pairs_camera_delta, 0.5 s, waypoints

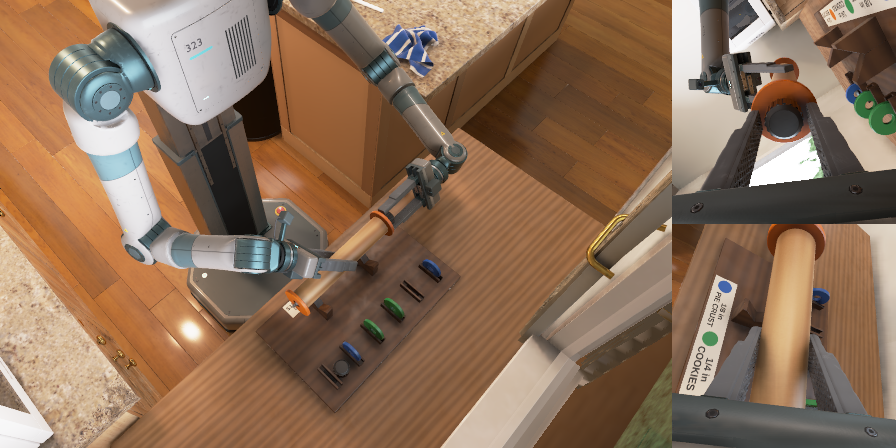R 18 89 1204, 72 11 68, 63 30 -71, 49. L 129 -15 1257, -69 63 -36, 33 72 61, 50. Base. Camera 1248, -1 -49 -87

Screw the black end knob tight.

R: position x=-1 y=+0 z=-1 rotation rx=+0.0 ry=+0.2 rz=-0.1 grip=-10 | L: position x=+0 y=+0 z=+0 rotation rx=-0.1 ry=-0.1 rz=+0.1 grip=-13 | base forward=+0 left=+0 turn_left=+0.0
